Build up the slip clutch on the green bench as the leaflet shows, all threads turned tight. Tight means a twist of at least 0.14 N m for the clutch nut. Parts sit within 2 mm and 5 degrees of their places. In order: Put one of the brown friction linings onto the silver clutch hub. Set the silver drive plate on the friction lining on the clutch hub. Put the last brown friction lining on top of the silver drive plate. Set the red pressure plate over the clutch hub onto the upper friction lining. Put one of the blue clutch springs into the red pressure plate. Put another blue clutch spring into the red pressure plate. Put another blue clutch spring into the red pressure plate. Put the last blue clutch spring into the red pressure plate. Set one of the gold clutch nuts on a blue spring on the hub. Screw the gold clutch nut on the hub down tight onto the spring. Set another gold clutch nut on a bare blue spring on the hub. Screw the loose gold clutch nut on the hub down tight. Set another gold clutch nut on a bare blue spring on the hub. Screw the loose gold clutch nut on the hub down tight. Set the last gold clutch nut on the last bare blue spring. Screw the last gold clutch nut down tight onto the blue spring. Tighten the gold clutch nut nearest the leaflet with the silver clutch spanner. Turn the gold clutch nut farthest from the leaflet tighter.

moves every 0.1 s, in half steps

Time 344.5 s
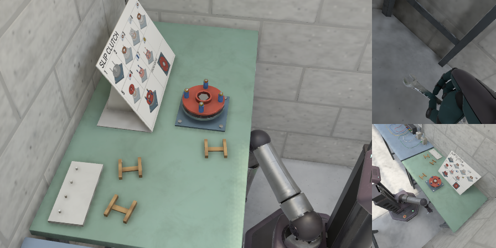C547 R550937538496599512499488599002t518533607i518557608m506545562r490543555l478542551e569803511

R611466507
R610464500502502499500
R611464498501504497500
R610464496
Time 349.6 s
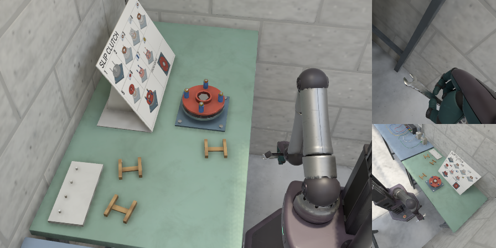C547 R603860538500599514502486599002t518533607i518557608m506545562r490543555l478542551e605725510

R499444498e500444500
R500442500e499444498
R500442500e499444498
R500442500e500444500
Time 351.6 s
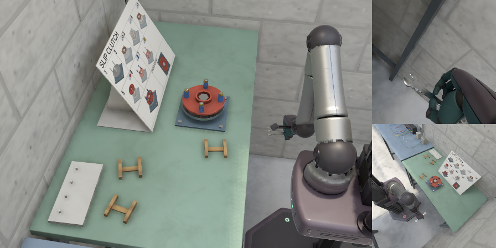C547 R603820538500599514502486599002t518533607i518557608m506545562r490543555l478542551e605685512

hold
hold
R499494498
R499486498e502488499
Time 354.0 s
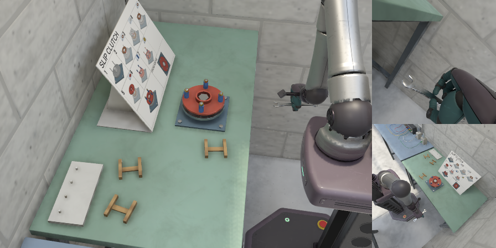C547 R603777538500599514502486599002t517533607i518557608m506545562r490543555l478542551e605642510

R499446498e500448500
R499448498e501450502
R500444500e500446500
R500444500e500446500
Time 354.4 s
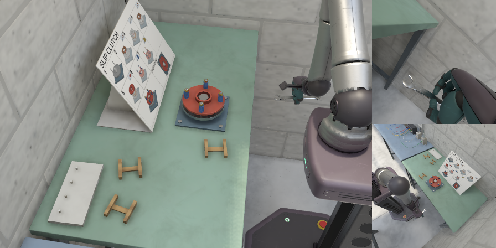C547 R603768538500599514502486599002t517533607i518557608m506545562r490543555l478542551e605633510

R502442499e499444498
R501446497e500446500
R501448497e500448500
R499450498e501452502
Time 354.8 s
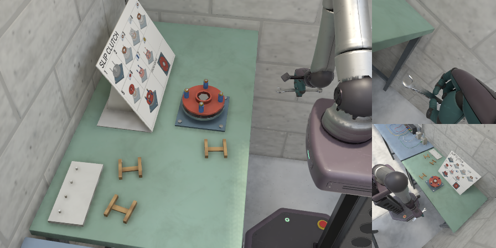C547 R603759538500599514502486599002t517533607i518557608m506545562r490543555l478542551e605624510

R499446498e500448500
R500444500e500446500
R502442499e500444500
R501440497e499442498
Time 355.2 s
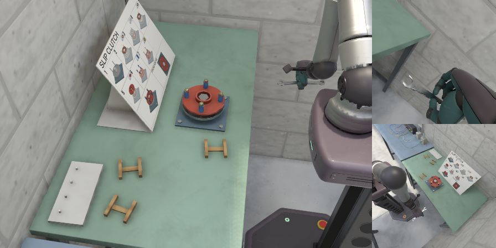C547 R603749538500599514502486599002t517533607i518557608m506545562r490543555l478542551e605615510

R499442498e500444500
R499442498e500444500
R499444498e500446500
R501444497e500446500
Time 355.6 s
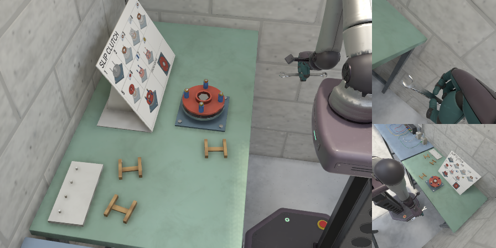C547 R603740538500599514502486599002t517533607i518557608m506545562r490543555l478542551e605605510

R501444497e500446500
R502444499e500446500
R500444500e500446500
R499446498e500446500
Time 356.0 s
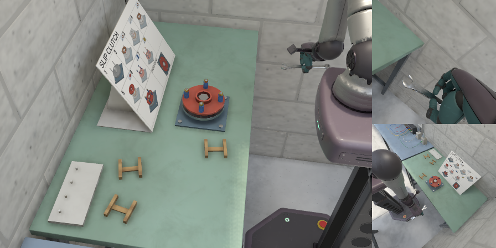C547 R603732538500599514502486599002t517533607i518557608m506545562r490543555l478542551e605596510

R499448498e501450502
R501454497e501456506
R501460497e502464508
R501470497e501472506
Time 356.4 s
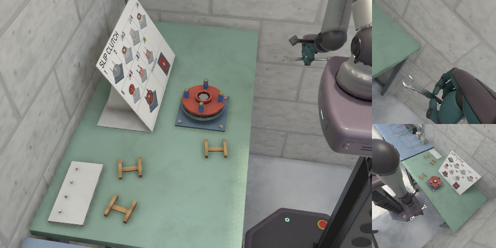C547 R603723538500599514502486599002t517533607i518557608m506545562r490543555l478542551e605588511

R499478498e501480502
R500486500
hold
hold
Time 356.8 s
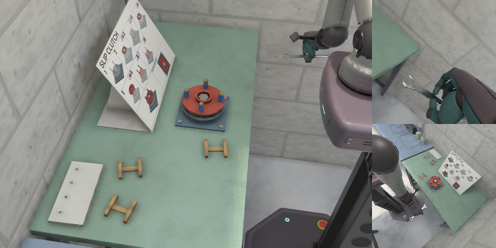C547 R603720538500599514502486599002t517533607i518557608m506545562r490543555l478542551e605586512

hold
R498498495
R485498481t500505497
R467500462503500501500
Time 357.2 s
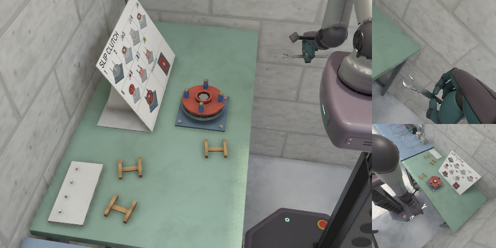C547 R602720536500599514502486599002t517533607i518557608m506545562r490543555l478542551e604586512

R447502441
R434504427503500503500
R426506420503500503500
R424506416504502505500e436542514
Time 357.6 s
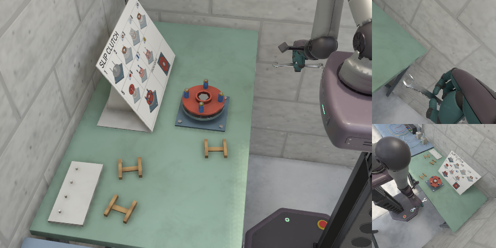C547 R592721526498599515502485599002t518533607i518557608m506545562r490543555l478542551e596590513

R432504423e441540510
R454502448
hold
hold
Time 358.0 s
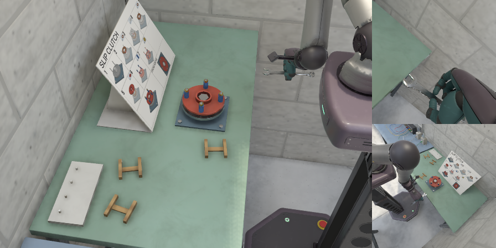C547 R583721517497599517503483599002t518533607i518557608m506545562r490543555l478542551e588595514

hold
hold
hold
hold
R504498498
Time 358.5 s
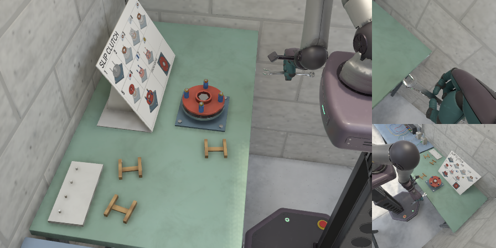C547 R583721517497599517503483599002t518533607i518557608m506545562r490543555l478542551e588595514

hold
hold
R501498497
hold
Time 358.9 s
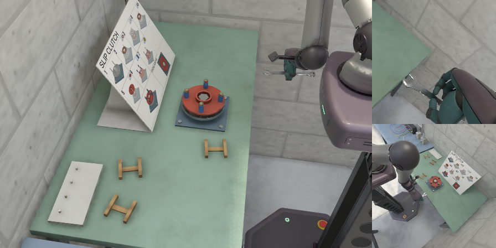C547 R583721517497599517503483599002t518533607i518557608m506545562r490543555l478542551e588595514

hold
R480494505498498501500
R457490513497496499500
R430486521495494498500
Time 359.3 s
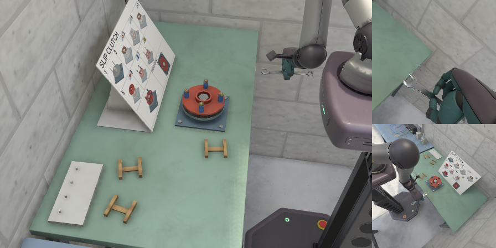C547 R581721517497599516502484599002t518533607i518557608m506545562r490543555l478542551e586593513

R413484522493492499500
R402482516491492500500e466454459
R399482504491492500500e462460460
R400482484491494500500e453470460
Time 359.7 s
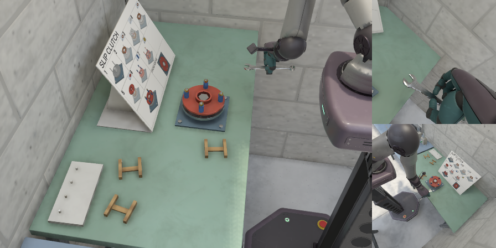C547 R565718520497599511498489599002t518533607i518557608m506545562r490543555l478542551e580586507

R404484463493496499500e445480461
R414490441
R424492425
R433494416498502501500
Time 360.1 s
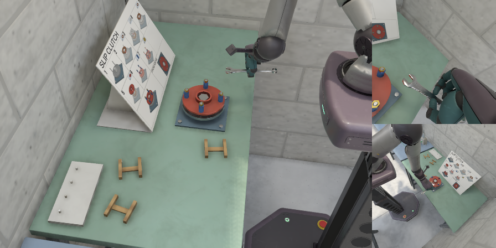C547 R551717514498600508496492600002t518533607i518557608m506545562r490543555l478542551e570583500

R438496412
R440498411
R441502410499502498500e440520466
R443506409
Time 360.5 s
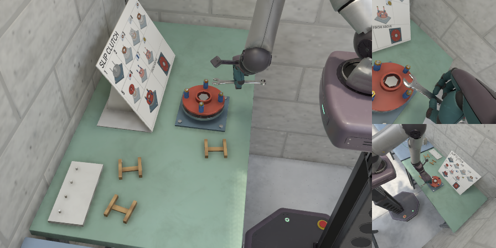C547 R538716497497600508497492600002t518533607i518557608m506545562r490543555l478542551e559585494

R446514410
R450524411
R453534412
R456542413499498498500
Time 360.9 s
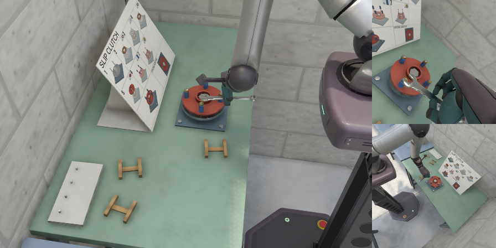C547 R529720482498600507498492600002t518533607i518557608m506545562r490543555l478542551e547592487

R458550413e432570461
R463556418499496498500e436576461
R467562423499496498500
R473568435
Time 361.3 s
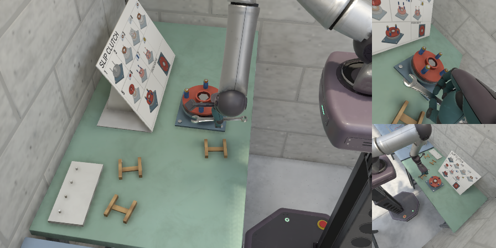C547 R522729468500600507496493600002t518533607i518557608m506545562r490543555l478542551e536605480

R479570448
R487570466
R494564481
R499552494
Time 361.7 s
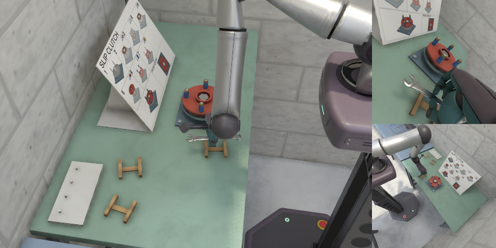C547 R518741460500600507495493600002t518533607i518557608m506545562r490543555l478542551e529617474

R502540499
R502524499
hold
hold
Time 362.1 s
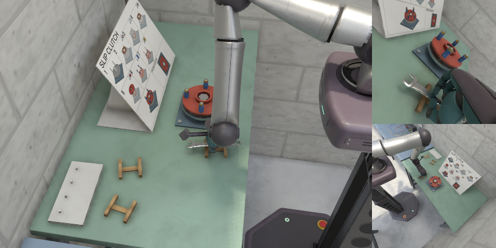C547 R518747460500600507495493600002t518533607i518557608m506545562r490543555l478542551e528622473

hold
hold
hold
R502498504
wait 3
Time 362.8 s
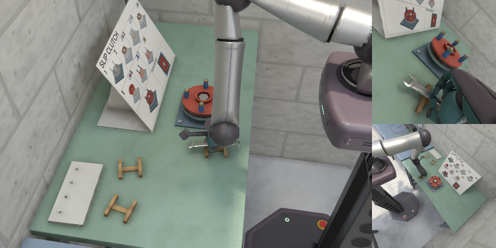C547 R518747460500600507495493600002t518533607i518557608m506545562r490543555l478542551e528622473

hold
R501506502
R500512504
R500516504
R501516502
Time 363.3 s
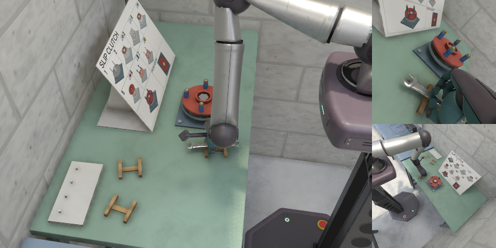C547 R518749461500600507495493600002t518533607i518557608m506545562r490543555l478542551e528623473

R502512499
R502508499
R501504502
hold
hold
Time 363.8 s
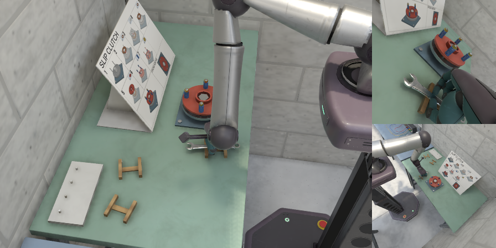C547 R518750461500600507495493600002t518533606i518557608m506545562r490543555l478542551e527625473

R503498501
hold
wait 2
Rt500503498i501496498
Rt500501500i500499500
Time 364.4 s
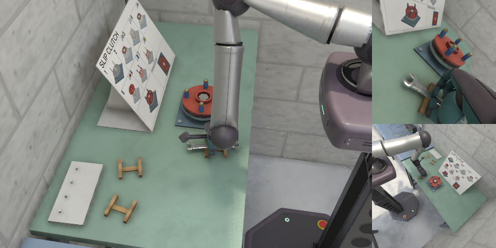C547 R518750461500600507495493600002t518533606i518557608m506545562r490543555l478542551e527625473

Rt500498500i500502500
Rt500496500i500504499
Rt500494500i499508500m500500502r500499501l500499501
R500500500t500497500i499506500m500499506r500499502
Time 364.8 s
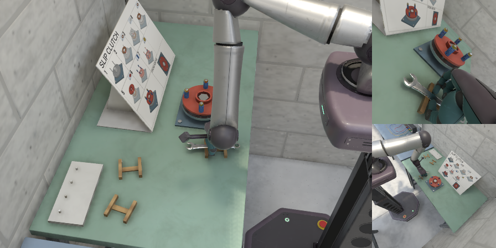C547 R518750461500600507495493600006t518531606i518560607m506545562r490543556l478542551e527625473

Rm500498507r500498506l501498505
Rm500499507r500499504l501499504
Rm500500506r500498507l501499506
hold
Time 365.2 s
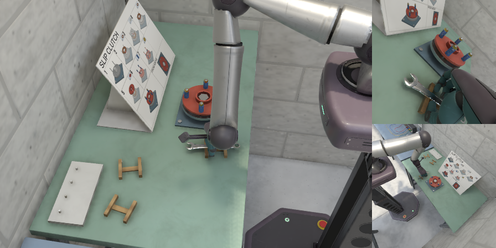C547 R518750461500600507495493600010t518529606i517565608m506543571r490541561l479540556e527625473

Rr500499505l500499504
Rm500500501r500500502l500500502
R503498501m500500501l500500501
R503494501
R503488501
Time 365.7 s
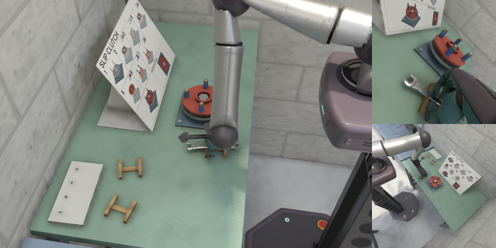C547 R518750461500600507495493600010t518529606i517565608m506543574r490540566l478539559e527625473

R503480501
R503476501
hold
hold
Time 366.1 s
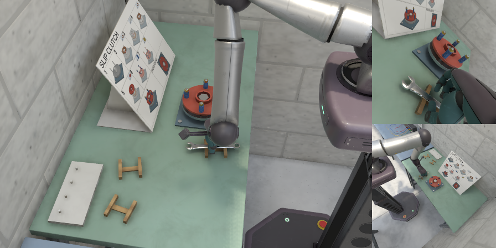C547 R518747461500600507495493600010t518529606i517565608m506543574r490540566l479539559e528622473

hold
hold
R515492500496502500500
R528484498491504500500
R535480499489506501500
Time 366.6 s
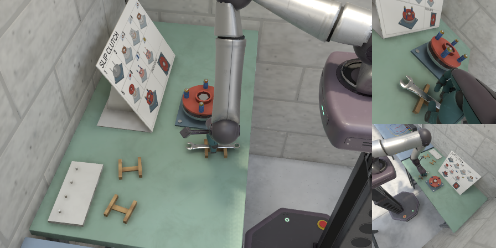C547 R520746461500600505496495600010t518529606i517565608m506543574r490540566l479539559e529620475

R535482499489506501500
R524488500
R513492500
hold
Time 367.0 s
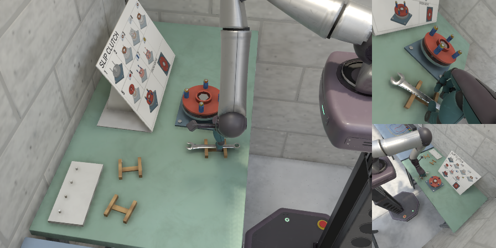C547 R524744460500600500499500600010t518529606i517565608m506543574r490540566l479539559e531617478

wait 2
Rt500499501i500501502m500500501
Rt500493509i499509511m499501510
Rt500480517i499523517m498514534
Rt499468516i502534514m499544548
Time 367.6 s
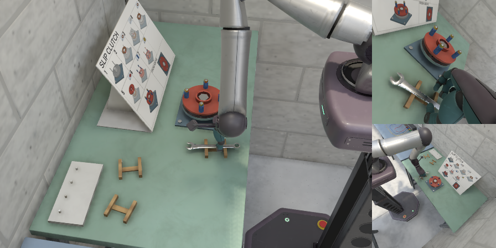C547 R524743460500600500499500600023t518521616i516576619m506544587r490540566l479539559e531617478

Rt498468508i506529505m499558539
Rt498478500m500543518
Rt498490498i505505498m502523501
Rm502511499
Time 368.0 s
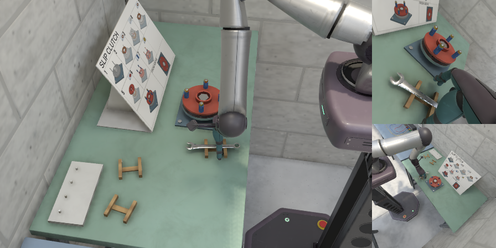C547 R524743460500600500499500600096t516489623i522601626m505599626r490540566l479539559e531617478

hold
hold
Rt500516501i500491500m500488500
Rm500488500
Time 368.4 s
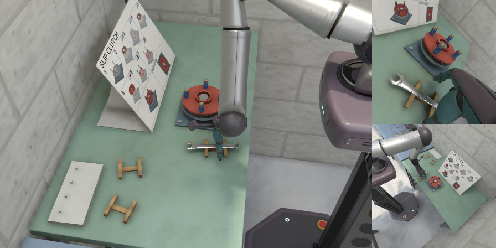C547 R524743460500600500499500600096t515488623i523601626m506606625r490540566l479539559e531617478

Rt500514501m500488500
Rt500511500i501493499m500488500
Rt500513500i501490499m500488500
Rt500513500i500490500m500488500
